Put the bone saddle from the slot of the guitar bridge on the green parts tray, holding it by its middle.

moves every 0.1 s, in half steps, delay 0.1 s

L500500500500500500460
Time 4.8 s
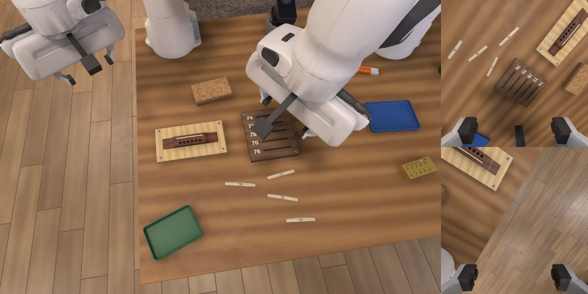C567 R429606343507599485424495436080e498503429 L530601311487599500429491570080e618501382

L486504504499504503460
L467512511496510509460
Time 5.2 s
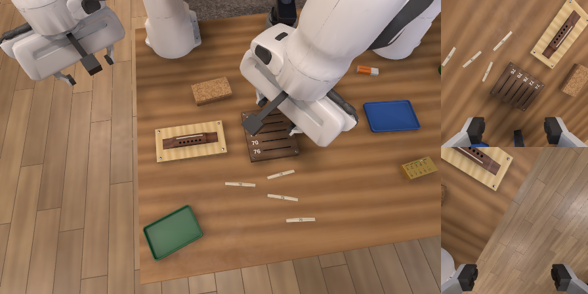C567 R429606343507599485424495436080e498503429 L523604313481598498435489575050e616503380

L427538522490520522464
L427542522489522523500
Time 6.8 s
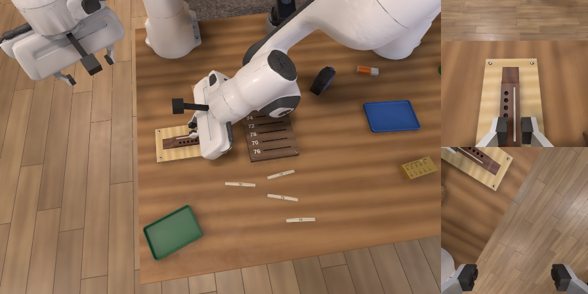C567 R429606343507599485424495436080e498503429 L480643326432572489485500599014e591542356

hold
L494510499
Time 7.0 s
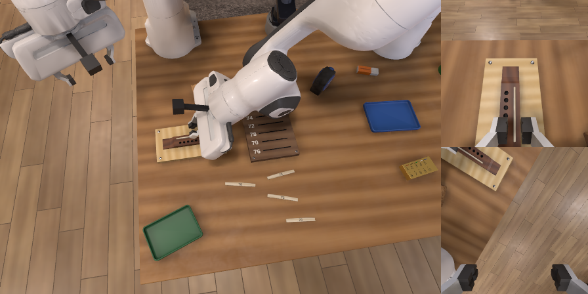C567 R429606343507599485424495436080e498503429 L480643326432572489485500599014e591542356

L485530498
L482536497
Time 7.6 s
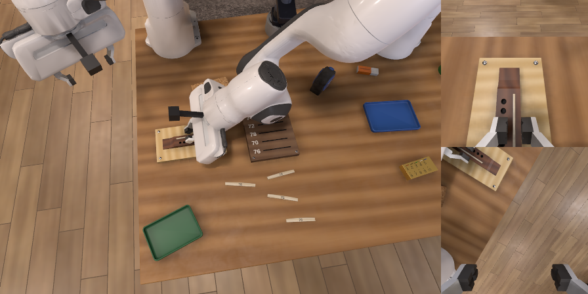C567 R429606343507599485424495436080e498503429 L476650325432572489485500599014e587549355

hold
L500500500500500500486
L500500500
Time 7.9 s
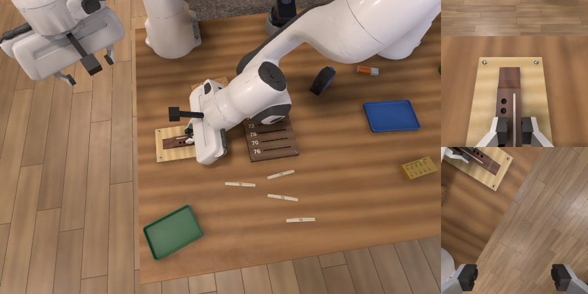C567 R429606343507599485424495436080e498503429 L476650325432572489485500599014e587549355

hold
hold
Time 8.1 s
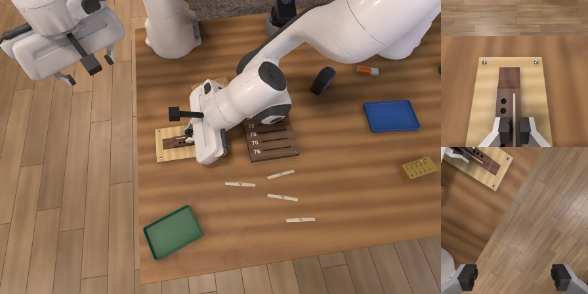C567 R429606343507599485424495436080e498503429 L476650325432572489485500599003e588549355

hold
hold
L500484500
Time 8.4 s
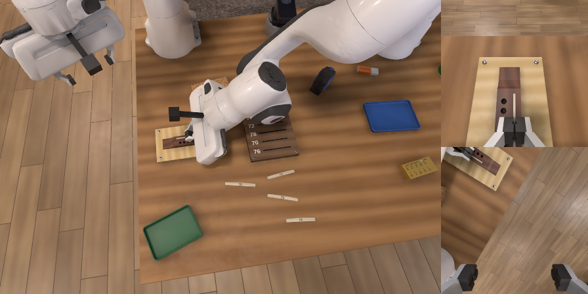C567 R429606343507599485424495436080e498503429 L476650325432572489485500599002e588549355

L501466497500498500500
L498452482500496500500
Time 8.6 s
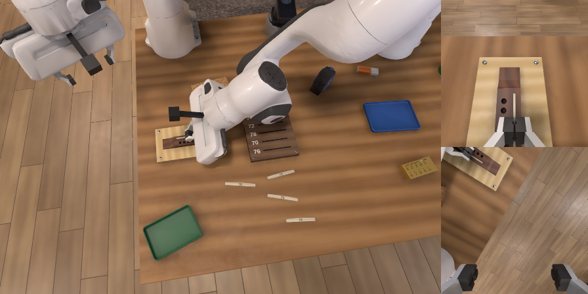C567 R429606343507599485424495436080e498503429 L476648325431572489484500599002e588546356

L498454459500492500500
L495460435502490499500
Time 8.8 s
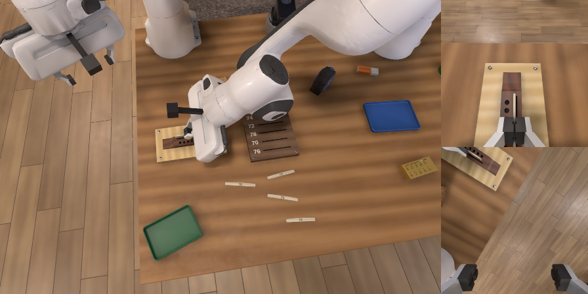C567 R429606343507599485424495436080e498503429 L476643322432572487482500598002e590544356

L495468419501488497500
L495480409500486500500
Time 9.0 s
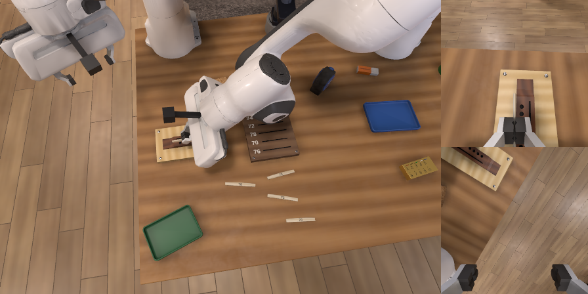C567 R429606343507599485424495436080e498503429 L476639317432572485479500598002e591544355

L496488406500486500500
L495498404500486500500
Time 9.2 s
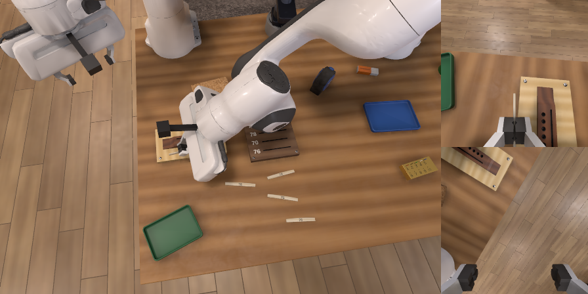C567 R429606343507599485424495436080e498503429 L475637307434573482474500597002e592546353

L495502404498486501500
L494512407498486501500
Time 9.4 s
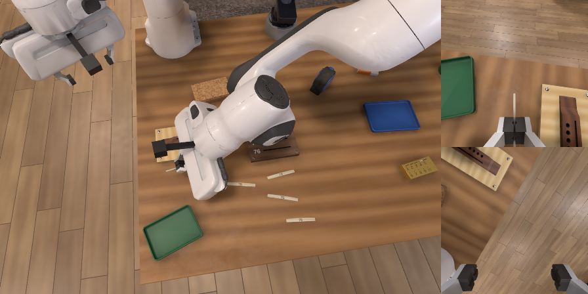C567 R429606343507599485424495436080e498503429 L474636293436573478468500595002e593554349

L493516405499484503500
L494530410499484503500
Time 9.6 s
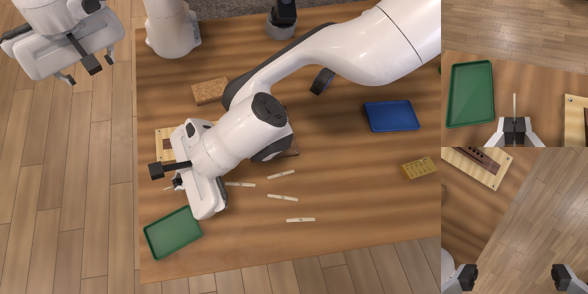C567 R429606343507599485424495436080e498503429 L474637285436573476464500593002e592557349

L496540418497486502500
L495544439497488502500
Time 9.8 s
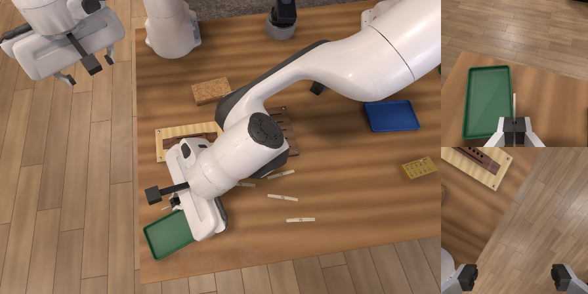C567 R429606343507599485424495436080e498503429 L473640275438573473459499591002e591567348

L496542460497490502500
L497528480
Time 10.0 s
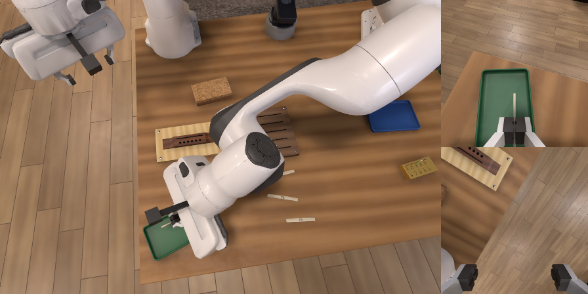C567 R429606343507599485424495436080e498503429 L472646267439573469454499589002e587582351

hold
L498500501498498501500
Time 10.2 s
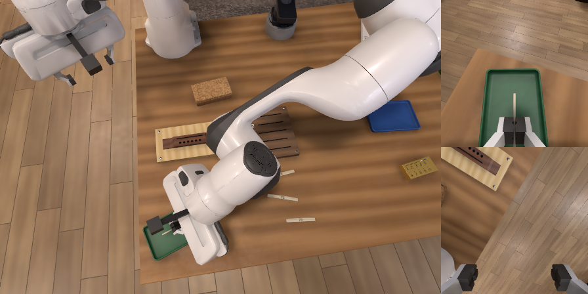C567 R429606343507599485424495436080e498503429 L473648265439572468453500588002e586584352

hold
hold
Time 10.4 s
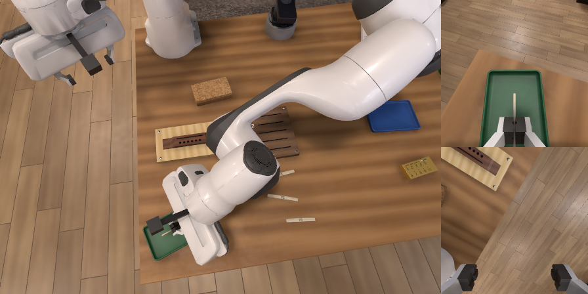C567 R429606343507599485424495436080e498503429 L472648265439572467452500588002e586584352

L500514500
L500526500
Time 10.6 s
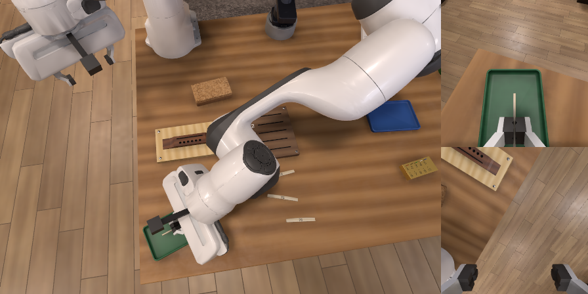C567 R429606343507599485424495436080e498503429 L472648265439572467452500588002e586586353

L499528503
L499514498
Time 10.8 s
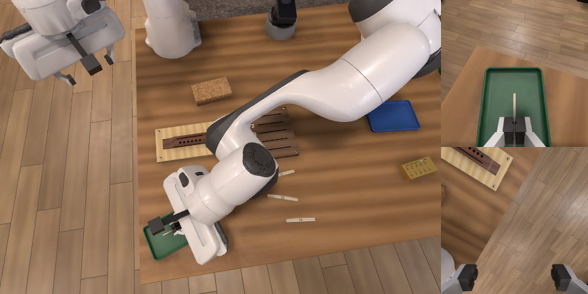C567 R429606343507599485424495436080e498503429 L472652265439572467453500588002e585589354

hold
hold
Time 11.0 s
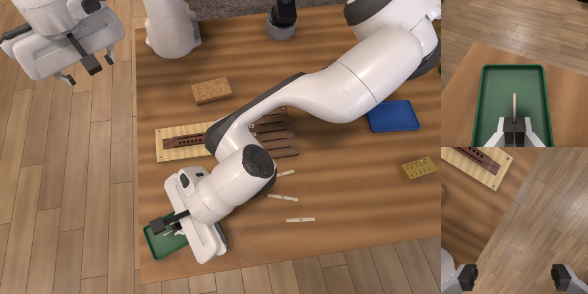C567 R429606343507599485424495436080e498503429 L472653265439572467453500588002e585591355

hold
L501502502500500500526
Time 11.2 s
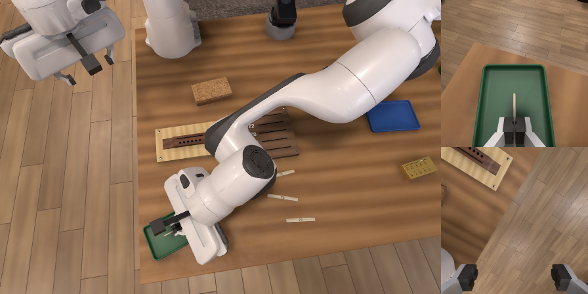C567 R429606343507599485424495436080e498503429 L472653265439572467452500588002e585591355

hold
hold
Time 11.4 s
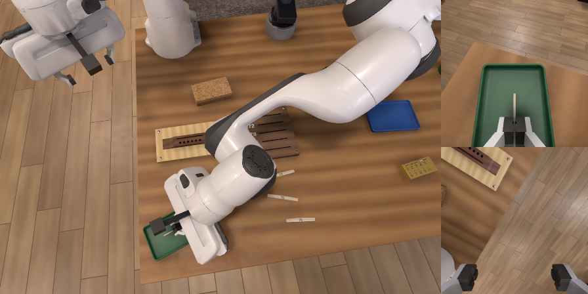C567 R429606343507599485424495436080e498503429 L472653265439572467452500588002e585590355

hold
hold
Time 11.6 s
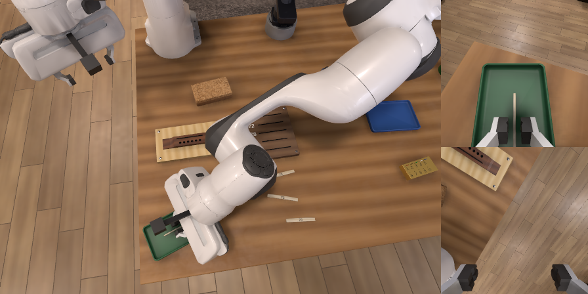C567 R429606343507599485424495436080e498503429 L472653265439572467452500588027e585590355

hold
L500488500
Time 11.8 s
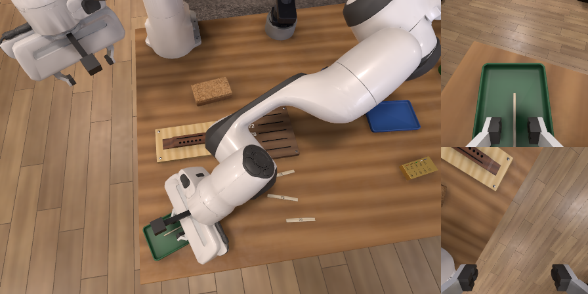C567 R429606343507599485424495436080e498503429 L472653265439572467452500588028e585590355

L501468502
L512438504
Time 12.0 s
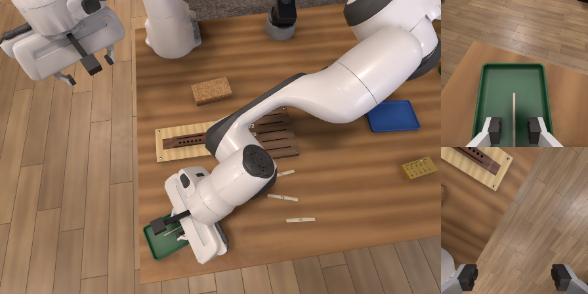C567 R429606343507599485424495436080e498503429 L472652265439572467452500588028e586586353

L526418512
L536408516
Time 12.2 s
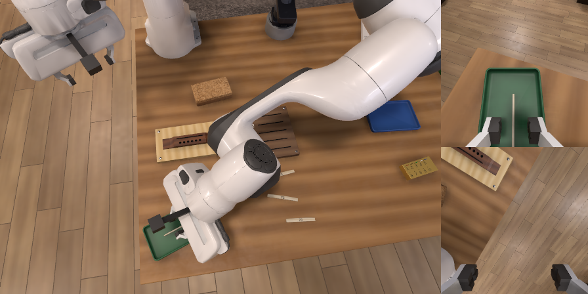C567 R429606343507599485424495436080e498503429 L473647266439572466452500588028e588580351

L540416522
L534442517
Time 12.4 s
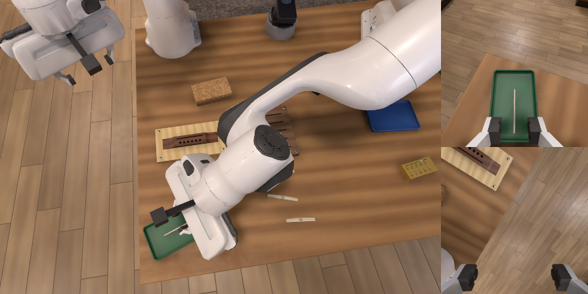C567 R429606343507599485424495436080e497503429 L478634268439571466452501588028e594559347

L516474507
L502498503
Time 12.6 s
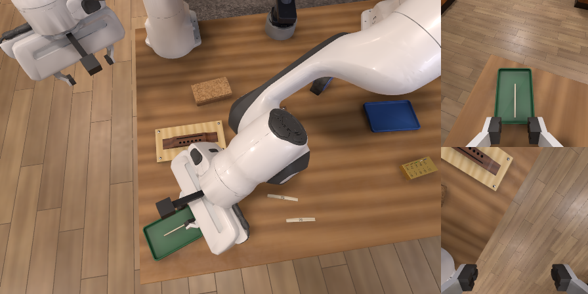C567 R429606343507599485424495436080e497503429 L481628270439571466452501588028e596554347

hold
hold
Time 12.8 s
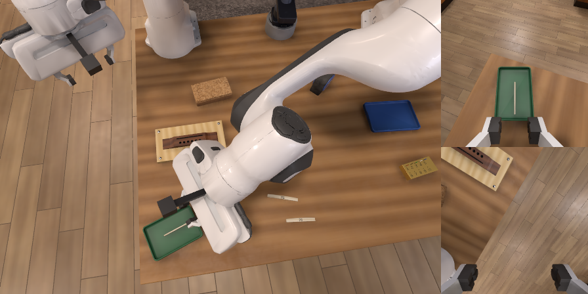C567 R429606343507599485424495436080e498503429 L481628270439572467452500588028e596554347

hold
L500500500
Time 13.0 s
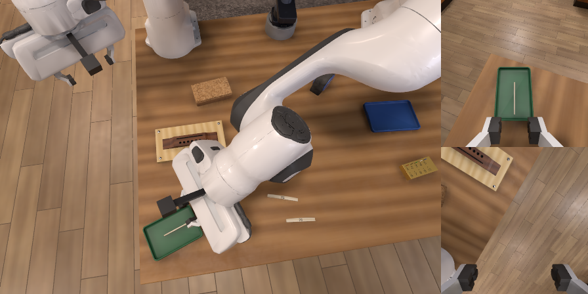C567 R429606343507599485424495436080e498503429 L481628270439572467452500588028e596554347

hold
hold
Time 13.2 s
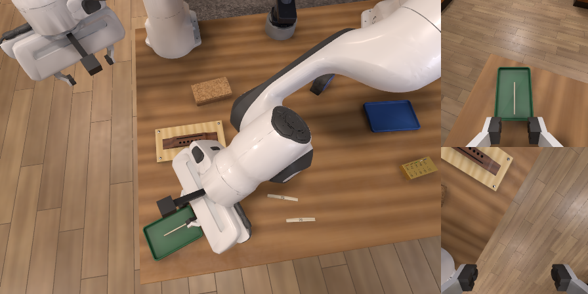C567 R429606343507599485424495436080e498503429 L481628270439572467452500588028e596554347

hold
hold
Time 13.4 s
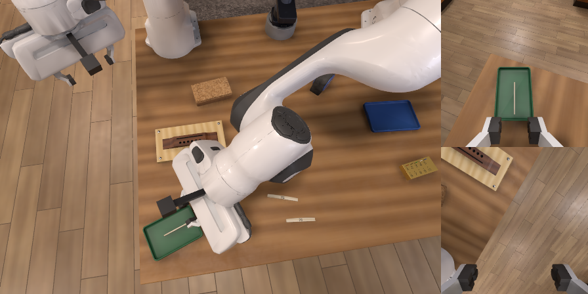C567 R429606343507599485424495436080e498503429 L481628270439572467452500588028e596554347

hold
hold
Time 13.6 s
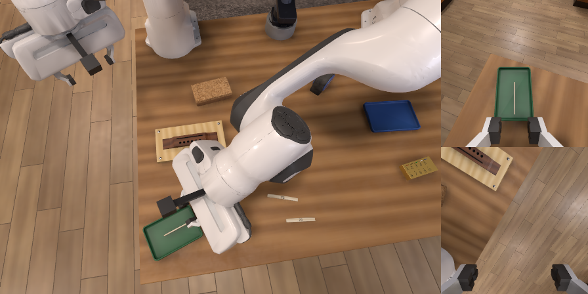C567 R429606343507599485424495436080e498503429 L481628270439572467452500588028e596554347

done
